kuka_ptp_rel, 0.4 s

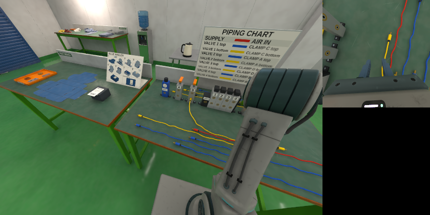R joints -5 24 -38 107 -4 36 48, 507 -294 100, 11 -40 -91, -96 -27 0, 32. Torso joints 441. Base. Camera 3 173 607, 70 20 -68, 27 -96 0

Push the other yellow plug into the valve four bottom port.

PTP_REL {A1 9.73, A2 7.33, A3 -0.81, A4 -5.82, A5 5.37, A6 0.96, A7 1.13}
